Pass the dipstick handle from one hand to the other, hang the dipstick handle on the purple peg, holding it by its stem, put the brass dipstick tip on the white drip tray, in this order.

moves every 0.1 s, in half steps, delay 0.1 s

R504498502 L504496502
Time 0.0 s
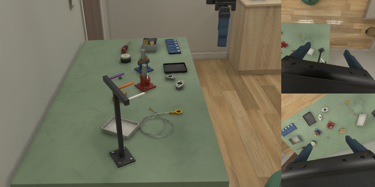C530 R506568603500600500477500403110e623532652 L548568438500600500477500403110e657535376

R506502498 L506502498498502502500
R508508494502500502500 L506508492496504502500
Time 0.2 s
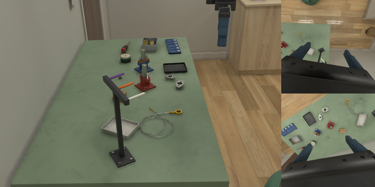C530 R506568603500600500477500403110e623532653 L548568438500600500477500403110e657535376

R512520484504500502500 L508524478492508504500
R514532474506500504500 L512538466488514508500
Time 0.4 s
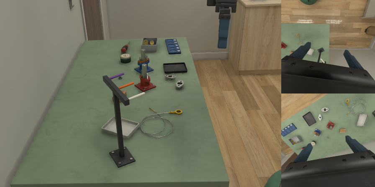C530 R507569602499600501477501403110e623532653 L549569437499600498475498403110e658536375

R518550462510498504500 L514554454482520512500
R522558456512498504500 L516562448478524514500
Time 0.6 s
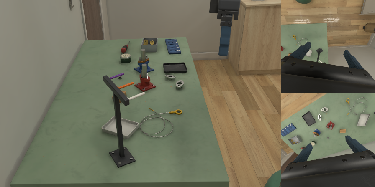C530 R508573599498600503477503403110e623531653 L550574433495600494470492405110e659540372

R526566450512498504500e484506476 L514568446476526516500
R524566450510498504500e482508474 L512566450476528516500
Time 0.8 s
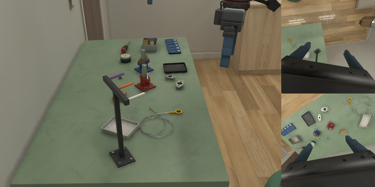C530 R510580594497600508478507403110e623531653 L551582427489598486462483409110e662546368

R524564450510498504500e480510472 L508562460476526516500
R524566452508498504500e476514470 L504560466476526516500
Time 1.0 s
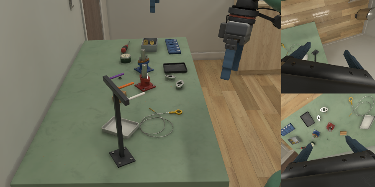C530 R512587588496599512479511403110e623531651 L552589422482596479455473415110e664556363

R524566452508496504500e476514468 L502558472476526514500
R522566450508496504500e474516464 L500556476476528514500
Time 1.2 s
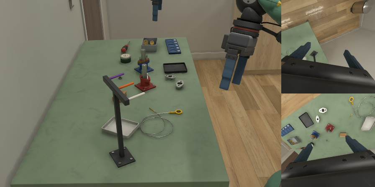C530 R514594583494599515479513403110e622531650 L551595418474593474449464422110e665565359

R524566448508496504500e470518460 L496552482474528516500
R524568446506496504500e470520460 L494550488476528516500
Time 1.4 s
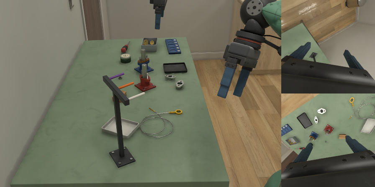C530 R516602578492598518480516403110e620531647 L551601416467589469444455431110e666574356

R524566448504496502500e470522460 L492546496476526516500
R522564452504496502460e468524458 L488542504476526516460
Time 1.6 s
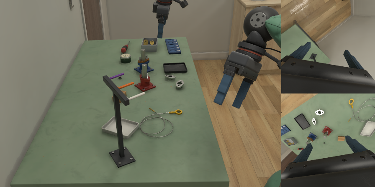C530 R518609572491598520482518403110e619532644 L549607415459584466440446441110e668580355

R522568452504496504460e468526458 L484542510476528516460
R522570452502496502460e466530458 L480538516478528516460
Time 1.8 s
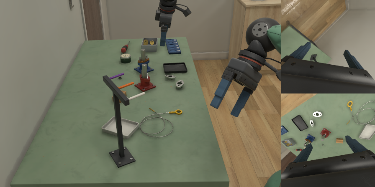C530 R520616567490597522483520404110e617533641 L548611415451578462438438452106e671578355

R520570450502496502460e466532458 L476534522478528516460
R520570448500494502474e466534458 L474532530478528514460
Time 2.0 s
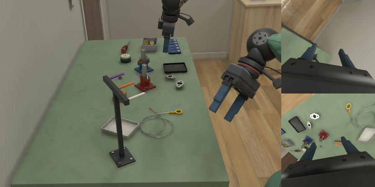C530 R522623562489597522484521403072e615535638 L545616417443573462438431463063e672576355

R520570448500494502500 L470530538478528516500
R520570452498494502500 L468526544478528516500
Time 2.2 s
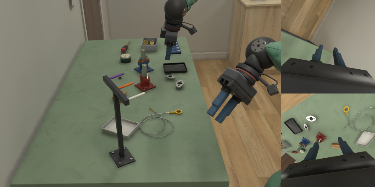C530 R524631556488597522486521403056e612537635 L542619420436566462438426475034e671577355

R520572454496494502500 L464522552478528516500
R518574456494492502500e468546470 L462518560476528516500
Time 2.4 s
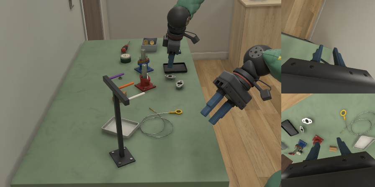C530 R526639551487597522488520403056e610540632 L538622424428560464440421487034e667581355

R518574460492492500500e468548472 L460516566478528516500
R514568464492492500500 L460512566480526514500e432674514
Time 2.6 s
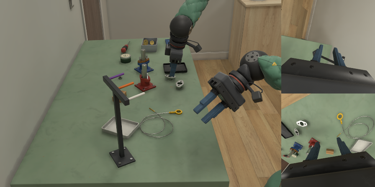C530 R527647546486597519490518402056e607543630 L534624431422553467444417500034e662591354

R514566468490492500500 L458508570482524514500
R512570468488490500500 L454504580480526516500
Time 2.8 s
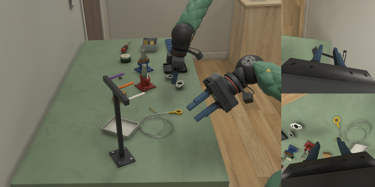C530 R528654542486598516493515401056e605547628 L530626438417547471448415510034e656607355

R512572472484490500500 L452504586480526516500
R510572478482490500500 L452500588482524514500
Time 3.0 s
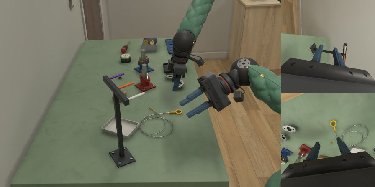C530 R529662539485598512497511401056e603551628 L525627445412541476454414521034e649623359

R508560484484490500500e480560508 L460498576486520512500
R506542490488492500500e484546502 L472496554490514508500
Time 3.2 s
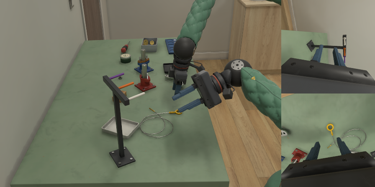C530 R530669537485599505500505400056e601557630 L520627454409536480460413529034e641636364

R506522492492496500500 L486496532494508506500
R504506498 L496492514496504504500
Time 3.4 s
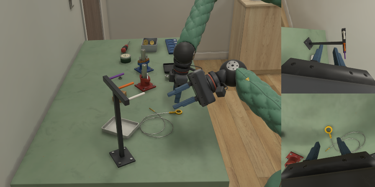C530 R530673536486599501503501400056e600561631 L517627459407533483463413534034e637642368

hold
hold
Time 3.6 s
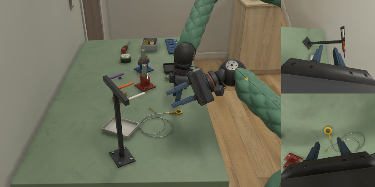C530 R530674535486599500503500400056e599562632 L516627460407532484464413535034e636643369

hold
hold
L502496502
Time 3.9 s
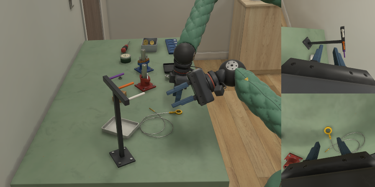C530 R530674536486599500503500400056e599562632 L516627460407532484464413535034e636643369

R504496502 L504494502
R504494502 L506494500
R504494502 L506494500
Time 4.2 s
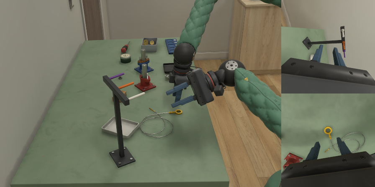C530 R530674536486599500503500400056e599562632 L516627460407532484464413535034e636643369

hold
hold
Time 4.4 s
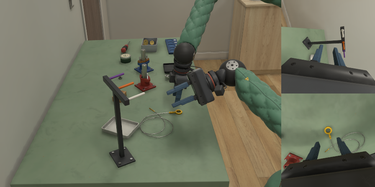C530 R530674536486599500503500400056e599562632 L517627460407532484464413535034e636643369

hold
R502504500498498502500
R504514500
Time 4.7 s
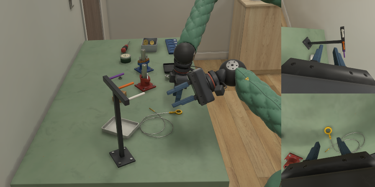C530 R530674536486599500503500400056e599562632 L517627460407532484464413535034e636643369

R506530498500498502500
R504544496500498502500
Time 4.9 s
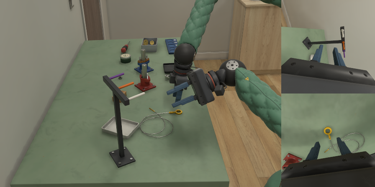C530 R530675535485599499504500400056e599563632 L517627460407532484464413535034e636643369

R504554496500498502500
R504554498500498502500
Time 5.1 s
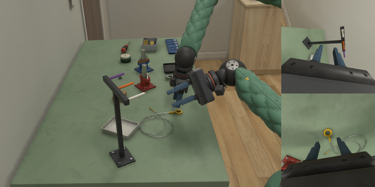C530 R531680535484599499504500400056e598565631 L517627460407532484464413535034e636643369

R504540500500498502500
R504528500e488530484
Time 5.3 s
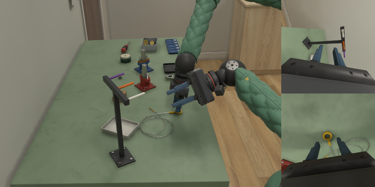C530 R531686534484599499505500400056e597569630 L517627460407532484464413535034e636643369

R502516500e492522488
R502508500e494516488
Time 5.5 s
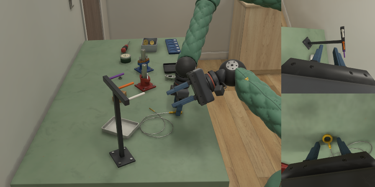C530 R531690534484599499506500400056e596570630 L517627460407532484464413535034e636643369

hold
hold
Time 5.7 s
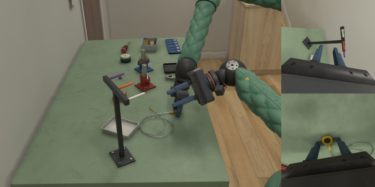C530 R531691534483599499506500400056e596571629 L517627460407532484464413535034e636643369

hold
R502498502500500500460
